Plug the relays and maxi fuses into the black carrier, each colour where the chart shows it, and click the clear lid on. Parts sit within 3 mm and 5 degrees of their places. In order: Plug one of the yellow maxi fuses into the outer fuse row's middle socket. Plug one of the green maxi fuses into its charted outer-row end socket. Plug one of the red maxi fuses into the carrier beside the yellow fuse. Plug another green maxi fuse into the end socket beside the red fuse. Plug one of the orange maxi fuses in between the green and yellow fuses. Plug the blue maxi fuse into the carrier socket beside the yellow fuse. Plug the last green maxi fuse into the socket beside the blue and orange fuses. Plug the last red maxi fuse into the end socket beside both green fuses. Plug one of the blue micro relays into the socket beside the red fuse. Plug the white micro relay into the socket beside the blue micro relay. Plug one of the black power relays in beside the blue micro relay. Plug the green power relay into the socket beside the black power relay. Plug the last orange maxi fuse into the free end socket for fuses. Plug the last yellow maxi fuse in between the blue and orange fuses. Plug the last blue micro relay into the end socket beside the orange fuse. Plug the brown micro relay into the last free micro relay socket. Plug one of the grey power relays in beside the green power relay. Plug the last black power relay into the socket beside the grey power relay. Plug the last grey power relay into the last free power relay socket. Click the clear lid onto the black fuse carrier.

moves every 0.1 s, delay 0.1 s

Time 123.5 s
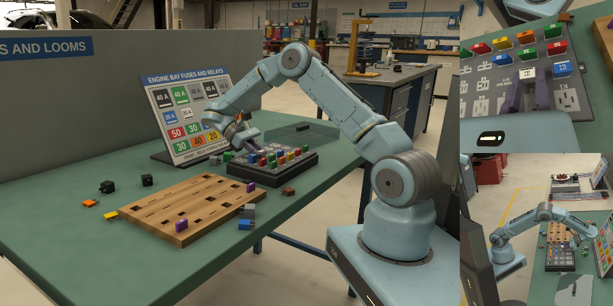C519 R524596514569548445437500422022e548526509

R500499500500500500513
hold
R500499500
hold
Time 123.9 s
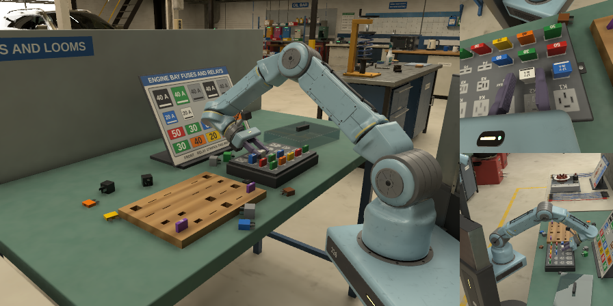C519 R524596514568548445437500422035e548526509

hold
R500500499
R498497499
R495485502
R491474505501499501500
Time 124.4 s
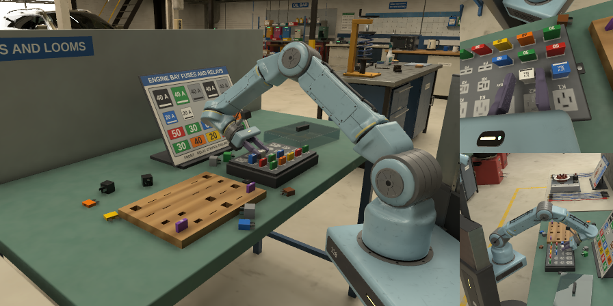C519 R523594514569548445437500422035e548525509

R484475502503495504500
R476483496505490508500e493492488
R464494489509483514500e491493486
R455502484511477520500e489492482
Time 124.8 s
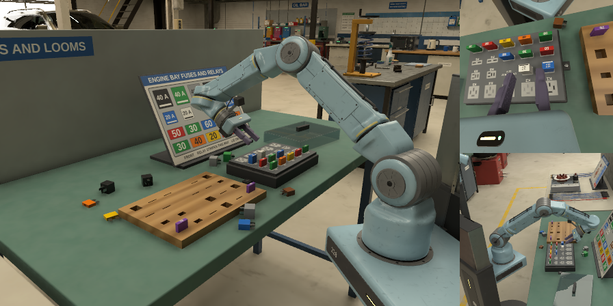C519 R515585514569557455446500416035e546522504

R448506480511473524500e489491481
R446506480509472526500e492491484
R445506480506472528500e495493488
R444506480503472529500e498496492
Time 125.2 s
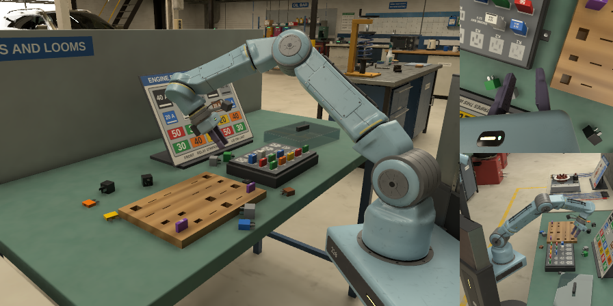C519 R493587505554584491484500401035e541518496

R445506480500472529500e500499498
R445506480497472529500e500503504
R444506480494472529500e500510511
R445506481491473527500e498518516
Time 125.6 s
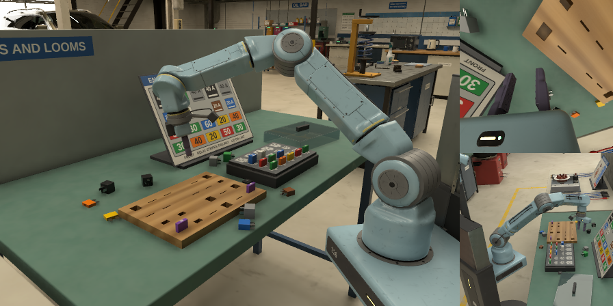C519 R469590496515599503526499404035e540518495

R444506482488472526500e494526520
R445506482486472525500e489536522
R445506482483473524500e483547521
R447506483481474521500
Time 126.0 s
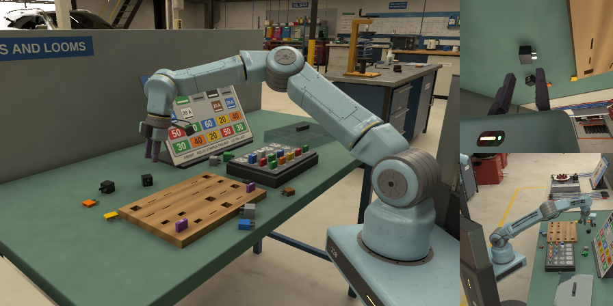C519 R445592487481597483564499423035e536529502

R454507485482477517500
R461508487484480513500
R471513490488486509500
R482520493492492505500
